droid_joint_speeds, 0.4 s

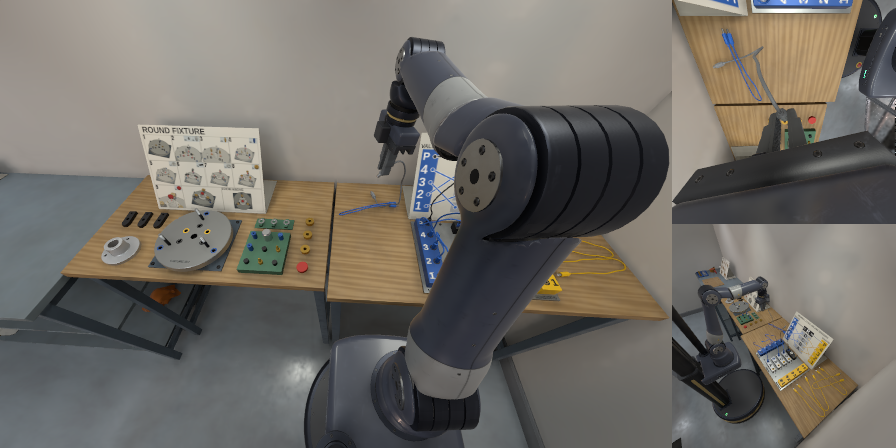R joints -5 22 67 7 92 78, 499 66 301, -3 12 -99, -96 -29 0, 13. Torso joints 502. Base. Camera 17 158 662, 63 4 -78, 6 -100 0

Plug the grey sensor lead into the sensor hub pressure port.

[-0.25, -0.26, -0.20, -0.44, 0.33, -0.55, 1.00, 0.000, 0.000, 0.000, 0.000]
